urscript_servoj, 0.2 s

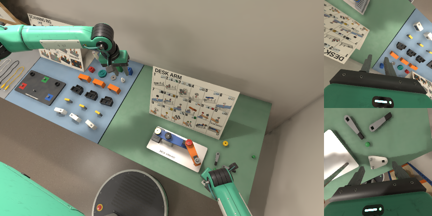R joints 16 67 -60 103 -126 58 58, 380 -426 54, -1 1 -100, -33 -94 -1, 84. L joints 84 29 -96 90 -95 81 -96, 624 115 321, 0 0 -100, -39 92 0, 37. Torso joints 869. Base. Camera 291 -330 968, 34 27 -90, 43 -90 -11
servoj([0.2806, 1.1682, -1.0422, 1.8045, -2.2024, 1.0210, 1.0203]) # right
rq_move(61) # right
servoj([1.4674, 0.5091, -1.6752, 1.5679, -1.6621, 1.4123, -1.6736]) # left
rq_move(170) # left
set_torso([0.869])
set_base([0.000, 0.000, 0.0000])

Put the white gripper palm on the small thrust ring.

servoj([0.2688, 1.1623, -1.0421, 1.7951, -2.2245, 1.0052, 1.0456]) # right
